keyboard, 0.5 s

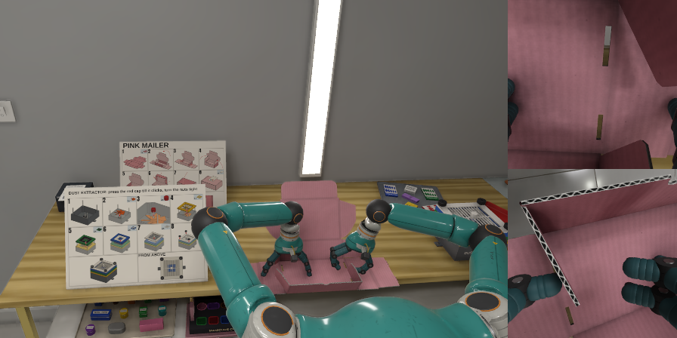R 318 889 981, -30 95 -3, -95 -30 3, 46, tips 0 -33 130, 12 31 130, -12 31 131. L 134 928 1010, 0 100 0, -99 0 -10, 126, tips 0 76 145, 12 -74 146, -12 -74 146. Base. Camera 944, 1 48 88, 100 -3 0

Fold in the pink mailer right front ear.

R> a1 r11 w25 i2 q4 j1 x1 L> x8
